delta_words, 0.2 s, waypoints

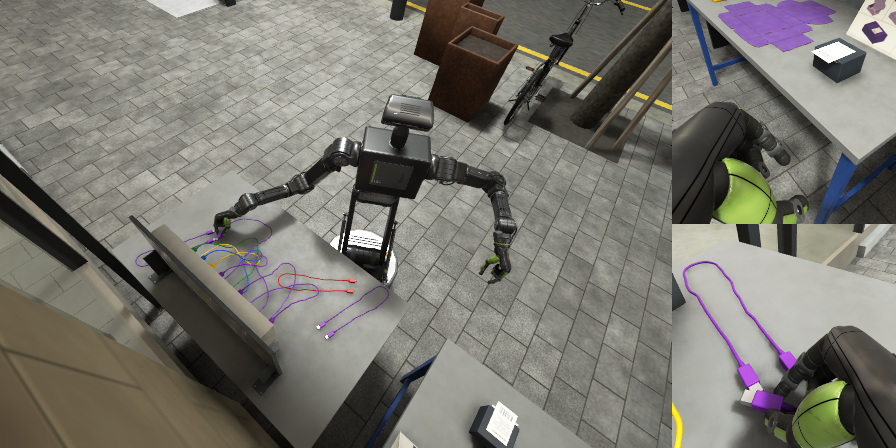R -456 1282 802, -23 79 -56, -93 0 38, 3, tips 15 33 124, 16 59 125, 7 44 64, -10 41 56, -21 41 52. L 710 1130 545, -50 80 -33, -55 0 84, 18, tips 15 -24 124, 15 -70 125, 7 -43 74, -10 -41 66, -21 -39 59. Base. Camera 1310, 6 82 57, 100 -8 0

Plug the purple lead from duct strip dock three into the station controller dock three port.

R up 24 close 3t502512496i502487495m500501499r500500499l500500500 L right 0 close 1t500500500i500500500m500500500r500500500l499500500
